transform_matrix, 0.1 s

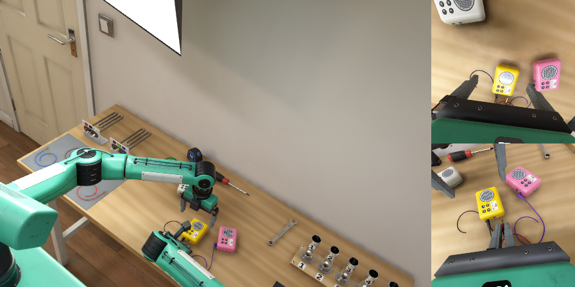R 585 -79 40, 67 -6 -74, -8 -100 0, 7. L 690 -45 80, -3 0 -100, 10 -99 0, 110. Camera -81 -498 1213, 66 37 -66, 57 -81 13
right matrix: 0.735 -0.079 0.674 0.585 -0.055 -0.997 -0.057 -0.079 0.676 0.005 -0.737 0.040; gripper: 0.007
left matrix: 0.994 0.100 -0.033 0.690 0.100 -0.995 -0.001 -0.045 -0.033 -0.002 -0.999 0.080; gripper: 0.110

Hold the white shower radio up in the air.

right matrix: 0.712 -0.013 0.702 0.600 0.052 -0.996 -0.071 -0.052 0.700 0.087 -0.708 0.062; gripper: 0.000
left matrix: 0.986 0.166 0.017 0.720 0.166 -0.986 0.010 -0.014 0.018 -0.008 -1.000 0.080
